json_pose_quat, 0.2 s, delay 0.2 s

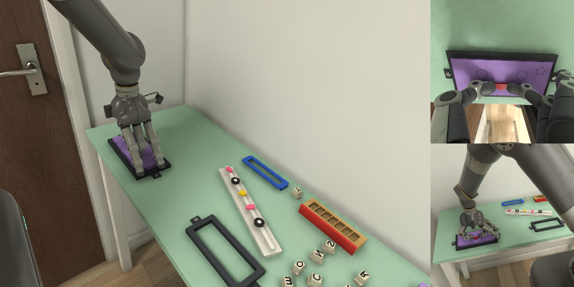R 455 342 28, 0 0 -100, -3 -100 0, 20, tips 0 -25 158, 30 113 166, 0 19 160, -30 111 168. Camera 206 -307 509, 55 62 -56, 78 -62 7
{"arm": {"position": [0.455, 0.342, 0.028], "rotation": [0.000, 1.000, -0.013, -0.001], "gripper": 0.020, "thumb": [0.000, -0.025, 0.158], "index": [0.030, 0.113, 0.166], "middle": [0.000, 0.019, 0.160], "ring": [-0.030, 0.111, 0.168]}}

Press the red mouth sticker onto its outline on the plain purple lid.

{"arm": {"rotation": [0.000, 1.000, -0.013, 0.000], "gripper": 0.026, "thumb": [0.000, -0.027, 0.157], "index": [0.030, 0.116, 0.164], "middle": [0.000, 0.023, 0.160], "ring": [-0.030, 0.114, 0.166]}}
